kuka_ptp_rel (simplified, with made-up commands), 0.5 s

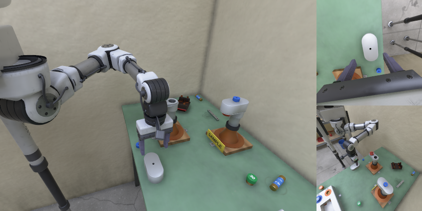R joints -52 97 89 137 -95 -86 6, 552 -94 113, 0 1 -100, -100 2 0, 78. Torso joints 687. Base. Camera 398 -452 519, 36 78 -51, 91 -41 2

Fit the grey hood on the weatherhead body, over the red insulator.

PTP_REL {A1 1.94, A2 -1.63, A3 4.15, A4 0.29, A5 4.12, A6 1.42, A7 2.09}
SET_torso({t1 -0.9})
